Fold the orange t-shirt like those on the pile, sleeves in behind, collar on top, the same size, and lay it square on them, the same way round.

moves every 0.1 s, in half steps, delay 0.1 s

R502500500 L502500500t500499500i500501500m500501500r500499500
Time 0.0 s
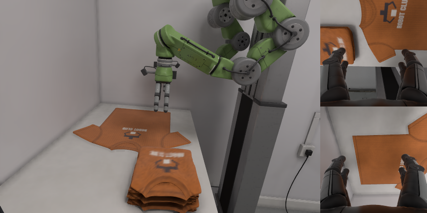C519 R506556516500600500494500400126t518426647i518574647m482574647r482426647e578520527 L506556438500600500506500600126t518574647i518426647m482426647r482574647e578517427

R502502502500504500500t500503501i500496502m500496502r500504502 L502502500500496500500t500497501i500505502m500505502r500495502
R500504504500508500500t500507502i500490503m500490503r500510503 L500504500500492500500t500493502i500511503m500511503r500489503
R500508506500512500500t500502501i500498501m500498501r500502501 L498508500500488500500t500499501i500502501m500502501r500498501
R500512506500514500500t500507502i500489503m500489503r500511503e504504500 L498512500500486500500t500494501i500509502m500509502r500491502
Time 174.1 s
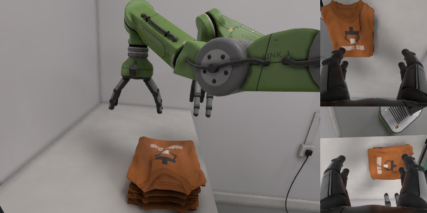C519 R536546405500600500494500400126t519426646i518574647m482574647r482426647e605504375 L485546394500600500400500506126t519574646i518426646m482426646r482574646e532506337

hold
hold
hold
hold
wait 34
done
